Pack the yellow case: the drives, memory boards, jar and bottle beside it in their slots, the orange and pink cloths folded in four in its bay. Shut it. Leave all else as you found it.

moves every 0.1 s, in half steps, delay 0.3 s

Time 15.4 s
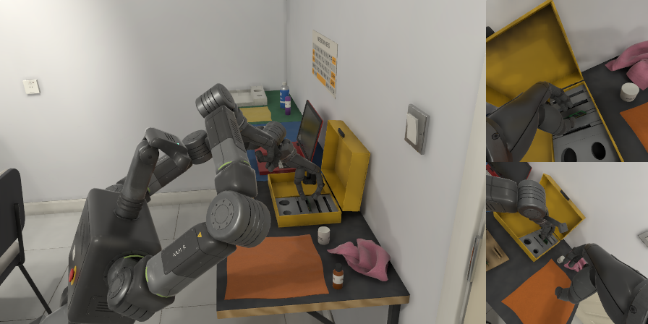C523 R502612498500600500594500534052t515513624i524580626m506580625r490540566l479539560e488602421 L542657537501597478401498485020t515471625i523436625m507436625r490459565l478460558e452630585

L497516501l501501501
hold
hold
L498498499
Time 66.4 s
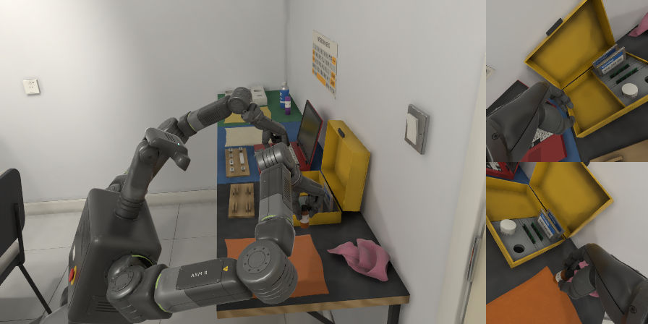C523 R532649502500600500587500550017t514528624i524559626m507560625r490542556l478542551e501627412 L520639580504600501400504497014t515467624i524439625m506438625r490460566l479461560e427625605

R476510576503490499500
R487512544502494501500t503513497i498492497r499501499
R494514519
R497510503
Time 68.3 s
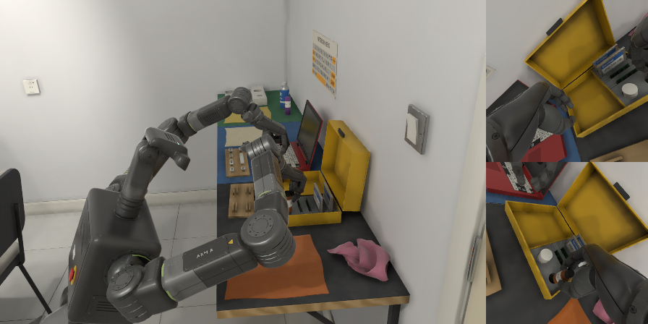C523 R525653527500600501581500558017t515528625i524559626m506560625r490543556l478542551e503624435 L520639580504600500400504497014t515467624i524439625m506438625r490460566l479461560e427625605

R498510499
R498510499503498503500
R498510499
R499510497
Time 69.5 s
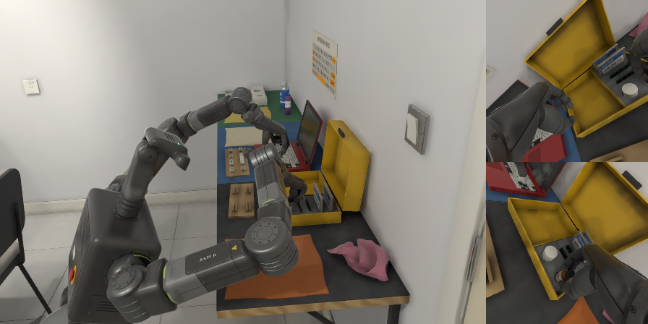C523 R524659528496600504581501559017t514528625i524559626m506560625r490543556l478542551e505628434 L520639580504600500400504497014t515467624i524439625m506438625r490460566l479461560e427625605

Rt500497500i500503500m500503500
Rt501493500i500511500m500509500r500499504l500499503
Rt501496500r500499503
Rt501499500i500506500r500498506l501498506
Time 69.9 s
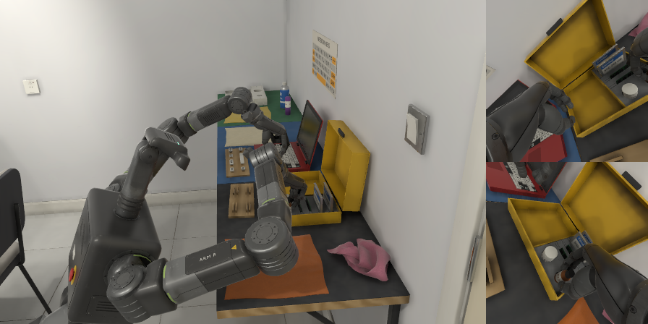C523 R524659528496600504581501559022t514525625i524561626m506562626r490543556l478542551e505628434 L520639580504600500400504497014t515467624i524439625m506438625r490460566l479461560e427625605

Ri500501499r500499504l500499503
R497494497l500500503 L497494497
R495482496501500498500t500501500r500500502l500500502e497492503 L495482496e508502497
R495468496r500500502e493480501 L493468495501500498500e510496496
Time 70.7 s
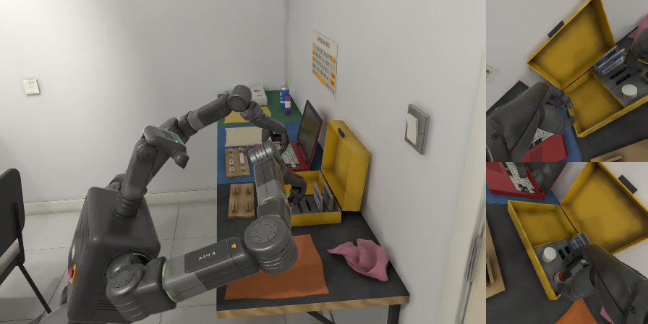C523 R524656528497600504581500559034t515522625i524571625m506571626r490541563l478540558e504626434 L519636580504600500400504497014t515467624i524439625m506438625r490460566l479461560e428624605

R499446497l500499501e479448504 L499446497e502458479
R499456497e481454503 L498456499e501462481
R501456498e481456503 L500456500e501462481
R501458498e481458503 L501458498e501462481
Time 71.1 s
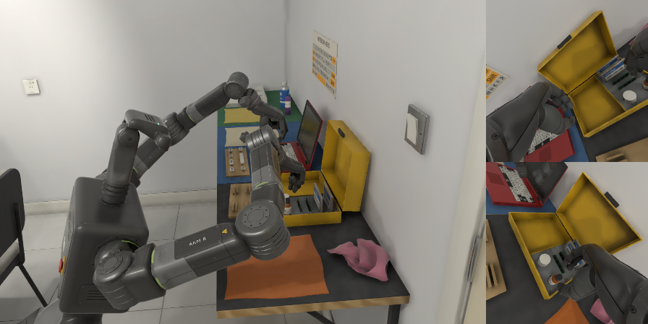C523 R523644528497600504581499559034t515522625i524571625m506571626r490541566l479540559e500616434 L518624579505600501400505498014t515467624i524439625m506438625r490460566l479461560e429617601

R499454497l501500500e481454505 L499454497e499458480
R498452499e481452505 L497452497e500458478
R498454499e481454505 L499454497e500458478
R499456497e481454505 L500456500e500458478
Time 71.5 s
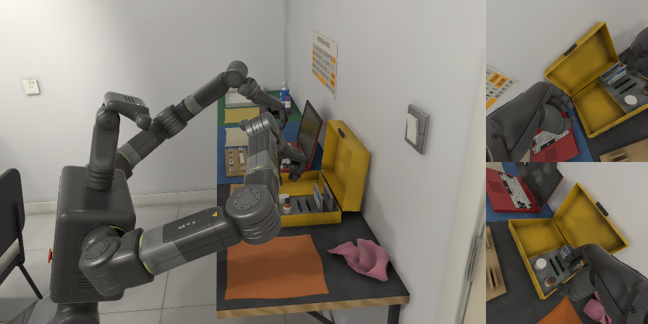C523 R523636528497600504581500559034t515522625i524571625m506571626r490541566l478539560e496607434 L518615580505600501400505497014t515467624i524439625m506438625r490460566l479461560e428610598

R501452498e481452505 L501452498e501454477
R501450498e480450507 L501450498e501454477
R499454497e482452508 L499454497e501456477
R499456497e482454508 L501454498e502456475
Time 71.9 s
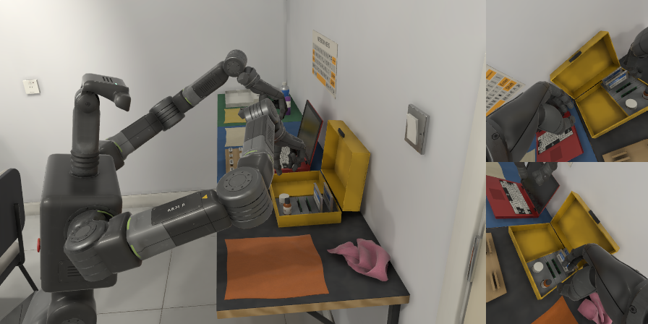C523 R523627528497600504581500559034t515522625i524571625m506571626r490541566l479539560e492597435 L518606580505600501400505498014t515467624i524439625m506438625r490460566l479461560e427601594

R501454498e482452508 L501454498499500502500e502454475
R500454500500500500500e483454510 L501454498e504454474
R501454498e484454508 L500456500e503458475
R501458498499500502500e485458509 L501456498e505460476
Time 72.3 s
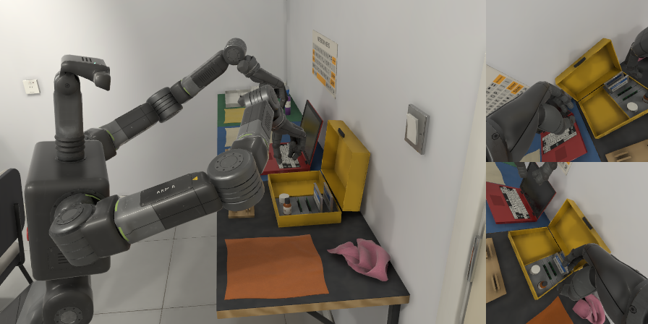C523 R523618528497600504581500559034t515522625i524571625m506571626r490541566l479539560e488587435 L519597580505600501400505497014t515467624i524439625m506438625r490460566l479461560e427592590

R501462498e486462507 L501462498e505466478
R501470498e489466506 L501472498e504470480
R500476500e491472505 L501478498500500500500e505480483
L499492497e510498487
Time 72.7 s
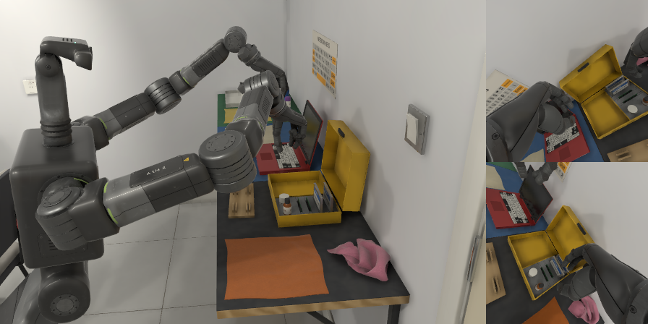C523 R524609528497600504581500559034t515522625i524571625m506571626r490541566l479539560e485578437 L519589580504600501400504498014t515467624i524439625m506438625r490460566l479461560e427583586

R499500497
hold
hold
hold
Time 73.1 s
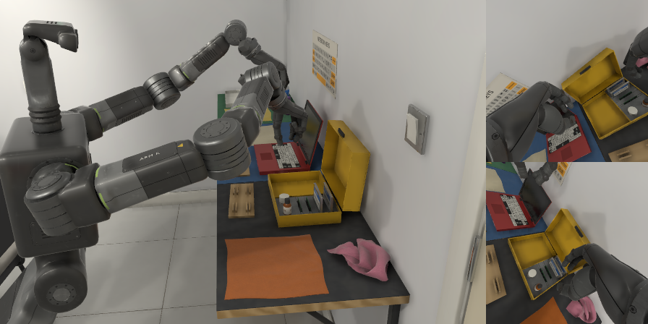C523 R524605528496600504581501559034t515522625i524571625m506571626r490541566l479539560e483572437 L519585580504600501400504498014t515467624i524439625m506438625r490460566l479461560e428579583

hold
B500501498
B500507489
B500516475
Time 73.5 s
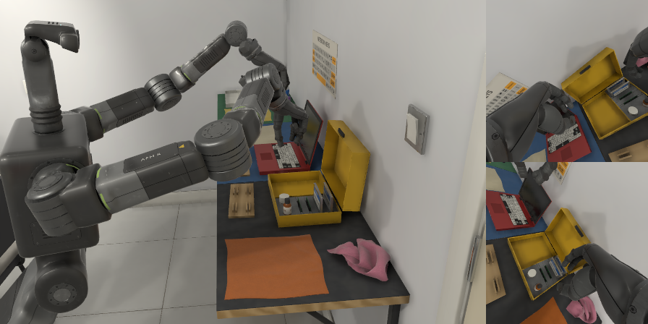C523 R524606528496600504581501559034t515522625i524571625m506571626r490541566l479539560e483573437 L520585580504600501400504498014t515467624i524439625m506438625r490460566l479461560e428580583

B500526459
R495496507 L495498507 B500533446
B501540435
B501545428
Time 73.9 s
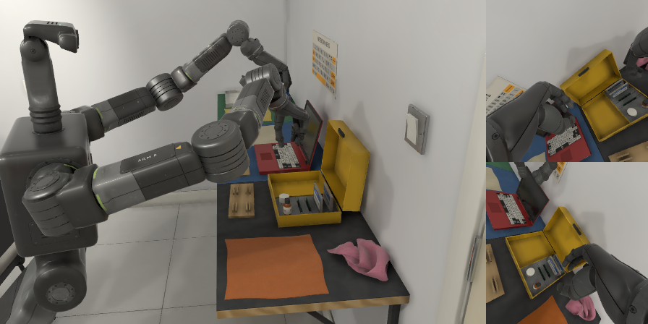C523 R525605525496600504583501556034t515522625i524571625m506571626r490541566l479539560e481573436 L522585577504600501400504501014t515467624i524439625m506438625r490460566l479461560e431580584

B502548423
B502548422
B502547424
B501543431
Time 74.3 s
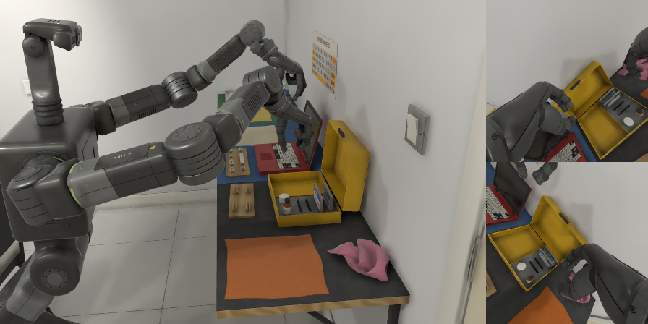C523 R527605514497600505591501541034t515522625i524571625m506571626r490541566l479539560e468572434 L533585566504600500402504518014t515467624i524439625m506438625r490460566l479461560e444580587

B501537440
B501530451
B500521465
B500511481
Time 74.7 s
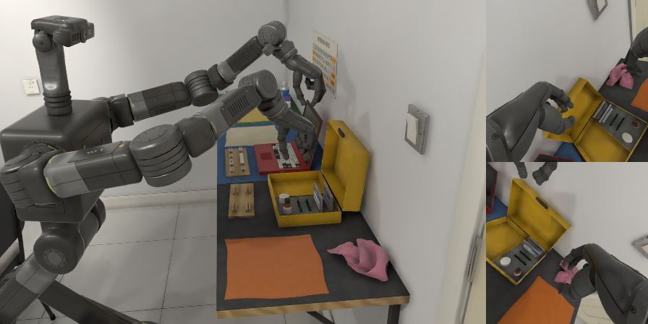C523 R527605501498600505598501521034t515522625i524571625m506571626r490541566l479539560e452573434 L544585550504600499408504539014t515467624i524439625m506438625r490460566l479461560e461580589

hold
hold
hold
hold
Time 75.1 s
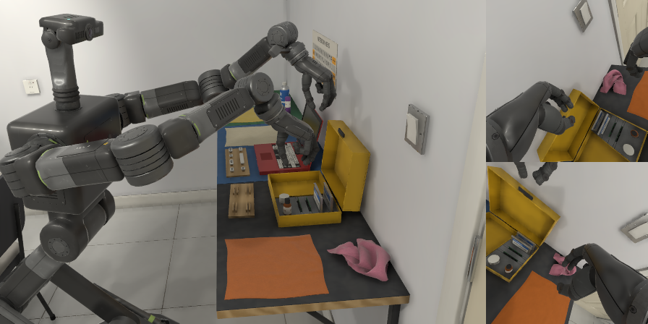C523 R526605493499600505599501510034t515522625i524571625m506571626r490541566l479539560e444573435 L548585541504600498413504548014t515467624i524439625m506438625r490460566l479461560e470580588

hold
hold
hold
hold
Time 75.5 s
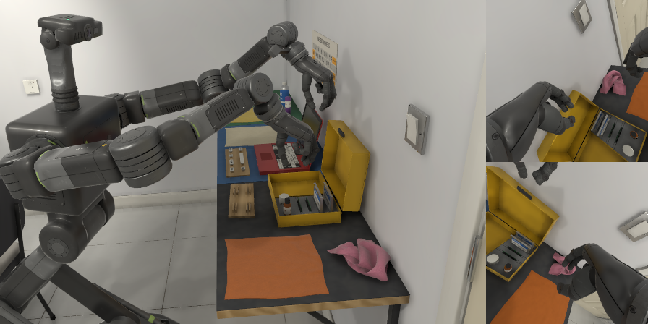C523 R525605493499600505599501510034t515522625i524571625m506571626r490541566l479539560e444572435 L548585540504600499412504548014t515467624i524439625m506438625r490460566l479461560e470580588

R494508489t500498499i500502500m501502499 L490508492500498500500t500503500i500497500m500497500
R489524480t500493499i500508500m501508499 L483524484500496500500t500509500i500491500m500492500
R483548461498498499500t500487500i500513500m500513500 L470550473500492500500t500514500i500486500m500487500
R478566448t500487500i500513500m500513500 L459568462499488502500t500517500i500484500m500484500
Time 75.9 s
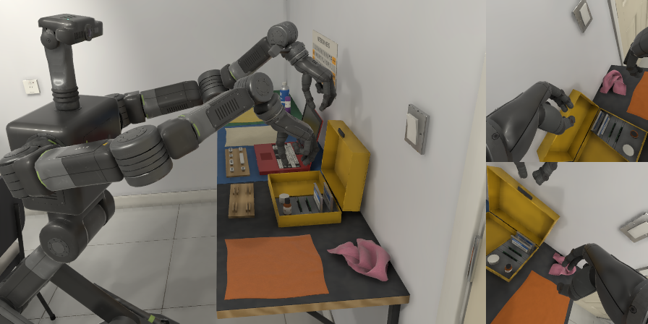C523 R526605493499600505599501510034t515522625i524571625m506571626r490541566l479539560e444572435 L548585540504600498412504548014t515467624i524439625m506438625r490460566l479461560e470580588

R473582433498498499500 L450584454501484503500t500518500i500483500m500483500
R470590430498498499500 L445592450501484503500i500488500m500487500
R469592427498496499500 L444594447501484503500m500493500
R469594427 L444596447499484502500
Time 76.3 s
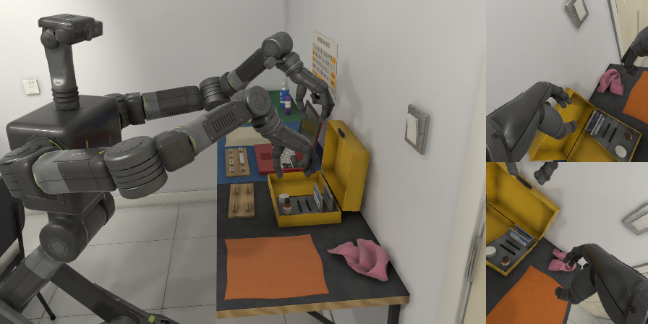C523 R523614487499600504599500511058t515511624i524583625m506584625r490541566l479539560e442577428 L543594536504600498410504544041t515481624i524425626m506425625r490460566l479461560e470588591

R470592430498496499500 L446594448499484502500e496550494
R471596428 L446598448499484502500e494552489
R470598425498496499500 L444600447501482503500
R468596425498496499500 L442602446501482503500
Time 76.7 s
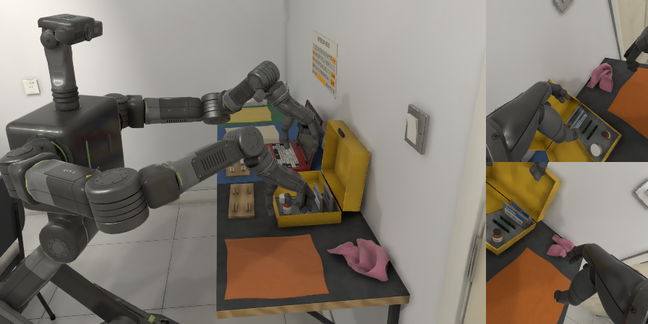C523 R518632473500600503599500513065t515507624i524587625m506587625r490541566l479539560e435586415 L533613526503600499406503533065t515493624i524413626m506413625r490460566l479461560e469601593

R470590434 L443600449501482503500
R476574447496498499500 L448594453499484502500
R484552464 L453590457499484502500
R490528481 L458586464500486500500
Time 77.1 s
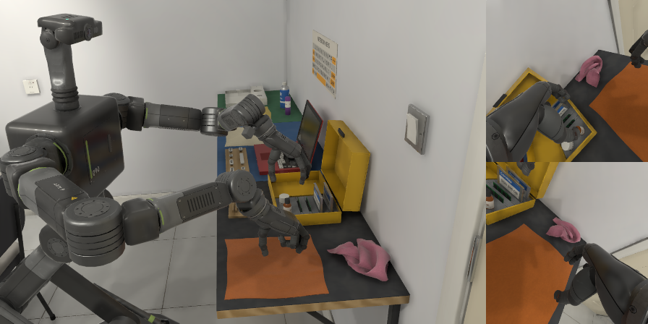C523 R512652458500600502599500516065t515507624i524587625m506587625r490541566l479539560e426596405 L522633515502600500402502522066t515493624i524413626m506413625r490460566l479461560e468612589

R497510492 L461580467500488500500e489540470
L466572471499488502500e489532474
L476552480499490502500
L484532487
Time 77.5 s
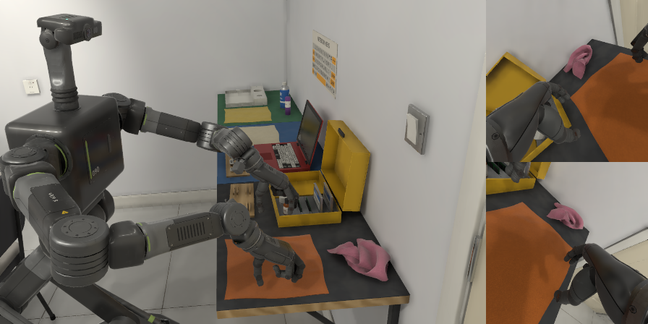C523 R509663449501600500599499517065t515507624i524587625m506587625r490541566l479539560e421601401 L513651506501600500401501511066t515493624i524413626m506413625r490460566l479461560e465622583

L491516496
hold
hold
hold
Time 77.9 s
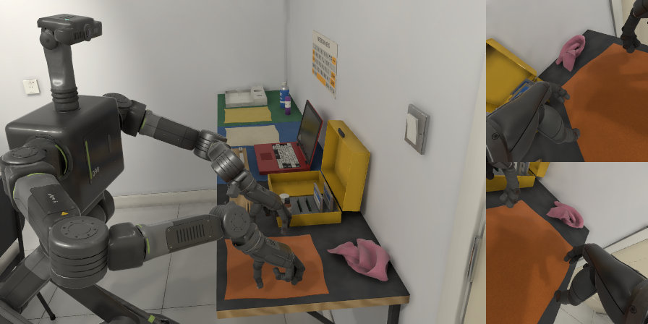C523 R509664449501600500599499517065t515507624i524587625m506587625r490541566l479539560e420601401 L508663501500600500400500504066t515493624i524413626m506413625r490460566l479461560e464628579

hold
hold
R498498506 L500496504
hold
L500498504
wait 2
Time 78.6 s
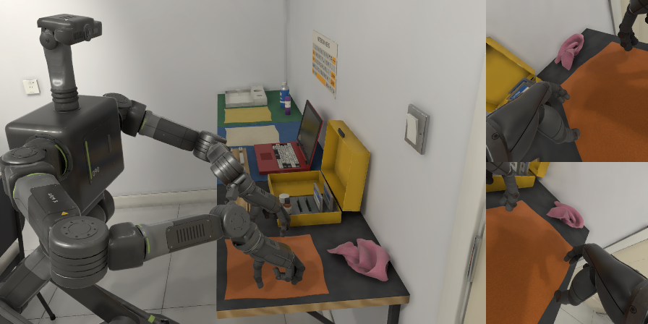C523 R509664449501600500599499516065t515507624i524587625m506587625r490541566l479539560e421601401 L507664501500600500400500505066t515493624i524413626m506413625r490460566l479461560e463628579

R499504502499500502500 L500506506500498500500
R501516503 L501518513
R501530503 L500532515
R499534502 L500536511
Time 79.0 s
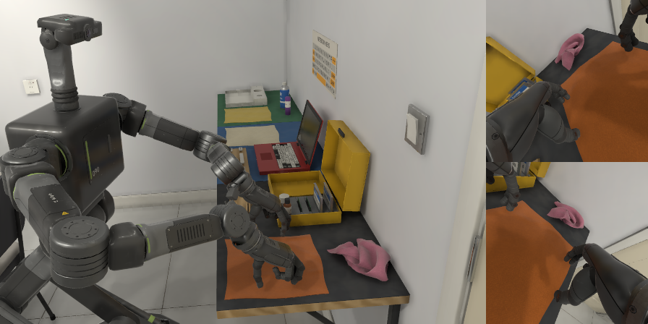C523 R509664449500600500599499517065t515507624i524587625m506587625r490541566l479539560e421601401 L507664501500600500400500505066t515493624i524413626m506413625r490460566l479461560e463628579

R497528501 L499530504
R497518501 L497518501
R499510504 L497510501
Rm500501501
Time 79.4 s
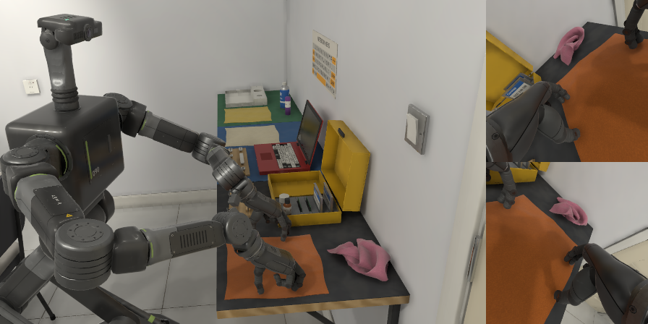C523 R509670450499600500599501516065t515507624i524587625m506587625r490541566l479539560e422603402 L508670503500600500400500504066t515493624i524413626m506413625r490460566l479461560e462631581

R497508501t501505500i500498500m500499500r500500499 L497508501502500501500t500497500
Rt501510500i500496500m500497500r500500498l500500499 Lt501492500i500502500m500503500r500500499l500500499
R497506501t501514500i499494500m500495500r500500497l500500497 Lt501488500i500504500m500505500r500500497l500500497
Rt501514500i499494500m500494500r500500497l501500497 Lt501486500i500505500m500506500l501500497
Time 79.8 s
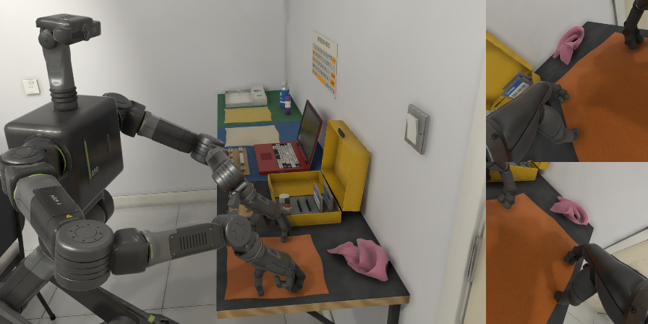C523 R509671450500600500599500516065t514506624i524587625m506586625r490541566l479539560e422604402 L508671503501600500400501504065t515493624i524413626m506413625r490460566l479461560e461632581

Rt501514500i499495500m500494500r500500497 L499506502i500505500r500500497
Rt501513499i500495500m500494500r500500497l501501498 Lt501487499i500505500m500506500r500500497l501499497
Ri500495500m500495500r500500497l500500498 Lt501488499i500505500m500505500r500500497
R499506502t501512499i500495500m500495500r500500497l500500498 Lt501488499i499505500m500506500r500500497l500500498
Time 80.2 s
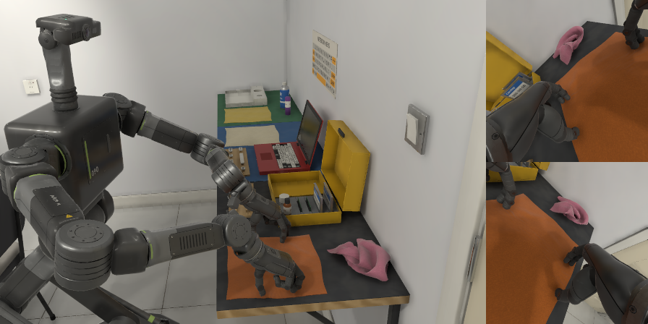C523 R509671450500600500599500516056t514511624i523582625m506583625r490540563l479539557e422604402 L507671503501600500400501504060t514490624i524415626m506415625r490460563l479461557e461632580

Rt501511499i500494500m500495500r500501497l500500498 L497506503t501490499i499506499m500506499r500500497l500500498
Rt501510499i500493500m500495500l500501498 Lt501491499i500506499m500506499l500500498
Rt501509499i500493499m500495499r500501497l500501498 Lt501491499i500506500m500506500r500499498l500499498
R496506500t501508499i500492499m500495499 Lt501491499i500505500m500505500
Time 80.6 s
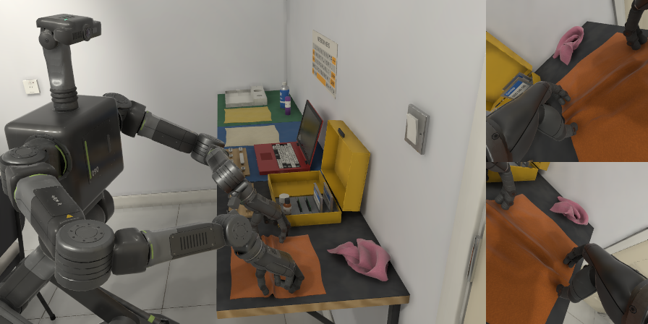C523 R509671450500600500599500516044t515519624i523579625m506578625r490540560l479539554e422604402 L508671503501600500400501504047t515481624i524419626m506419625r491460560l479460554e461631580

Rt500506499i500492499m500495499r500501498l500501499 Lt501491499i500505500r499499499l500499499
Ri499493499m500496500l500501499 Lt501492499i500506500m500504500r499499499l500499499
Rt500506499i499493499m500497500r500501499l500501499 Lt500494499i500506499m500504499
Rt500505499i499493499m500497500r499501499 Lt500495499i499507499m500504499r500499499
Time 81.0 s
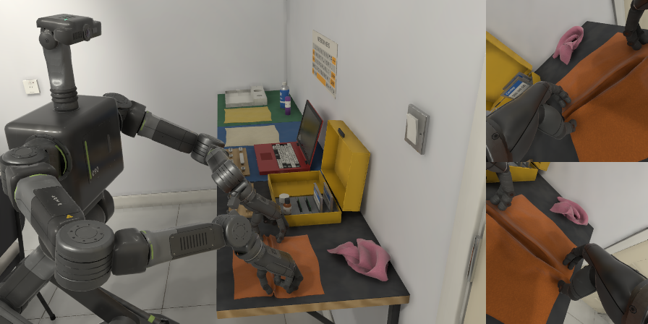C523 R509671450500600500599500516032t516527623i524575625m506572624r490541557l478540552e422604402 L508671503501600500400501504034t515474623i524424625m506426624r491459558l479460552e461632580

R494506500i500493500 L495506502t500496499i499507499m500504499r500499499
R494506500t500503500i500493500m500498500 L495506502m500503500r500498499
Rt500502500i499492499m500498500 Lt500498500i499507499
R493508501t500503500m500497500 L495508502m500501500
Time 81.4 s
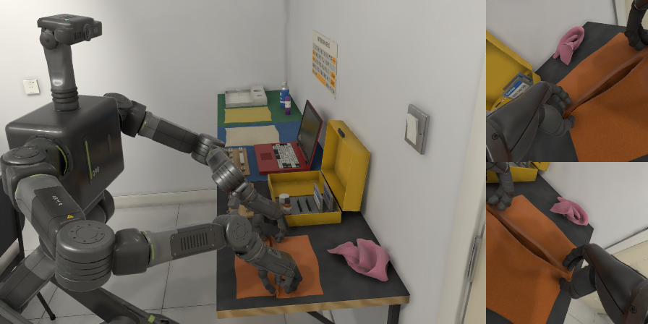C523 R510671450501600500599499517022t516533622i524572625m506568624r490543556l478542551e422604402 L508671503501600500400501504023t516467622i524426625m506431624r490458557l478459551e461632580

R495508502i499491499m500497500 Lt500498500i499508499m500502500
Rt500502500
R494508500t500502500i499491499m500498500 L495508502499500502500
R494510500499500502500t500503499i499491498m500498499 Lt500498500i499508499m500501500
Ri499491498 L495508502m500501500
